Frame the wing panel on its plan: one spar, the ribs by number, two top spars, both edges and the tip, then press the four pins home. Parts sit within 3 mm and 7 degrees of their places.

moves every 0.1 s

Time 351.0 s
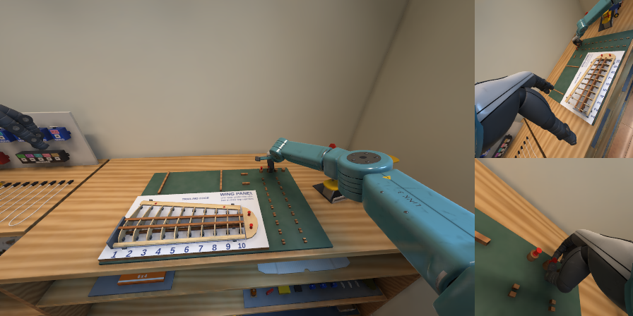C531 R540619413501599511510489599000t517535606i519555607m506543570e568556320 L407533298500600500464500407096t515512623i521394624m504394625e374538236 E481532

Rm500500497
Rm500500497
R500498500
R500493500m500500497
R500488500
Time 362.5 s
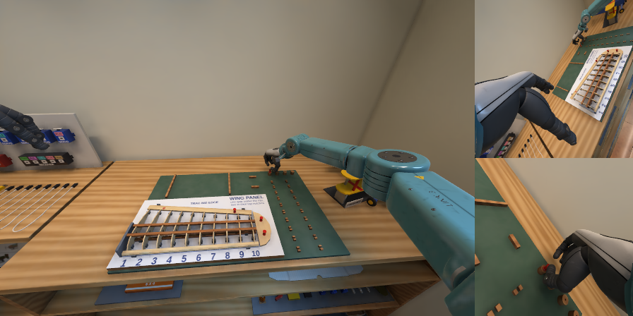C531 R539613407496599509459490591008t517531606i518564607m507543574e581554317 L407533299500600500464500407096t515512623i521394624m504394625e374538236 E481532

hold
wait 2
R502508500500500501500
R503515500
R502516500
R500510500
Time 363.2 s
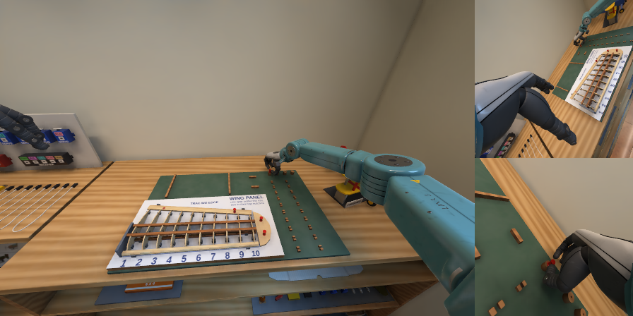C531 R539618407495599509459490591008t517531606i518564607m507543574e580556317 L407533299500600500464500407096t515512623i521394624m504394625e374538236 E481532

R500505500
R500502500
hold
hold
Rt500502500i500498500
Rt500505500i500495500
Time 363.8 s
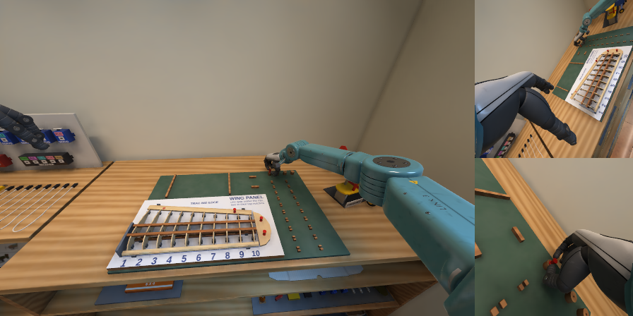C531 R539619407495599509459490591007t517531606i518563607m507543574e580557317 L407533299500600500464500407096t515512623i521394624m504394625e374538236 E481532

hold
Ri500495500
Ri500495500
Rt500501500i500495500
Rt500498500i500495500
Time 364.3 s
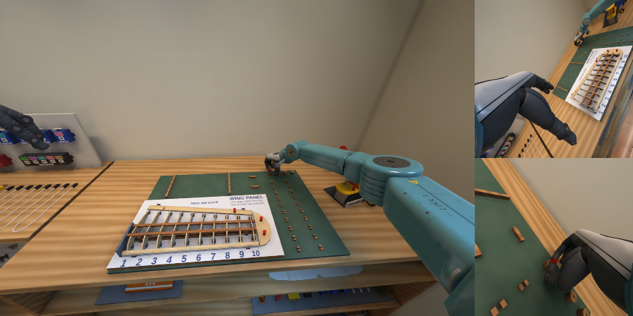C531 R539619407495599509459490591000t517535607i519556608m507543574e580557317 L407533299500600500464500407096t515512623i521394624m504394625e374538236 E481532

Rt500499499i500499499
Rt501502498i501498498m500500498
Rt501504498m500500497
Rt501505498i501497498m500500497
Ri500497499m500500497
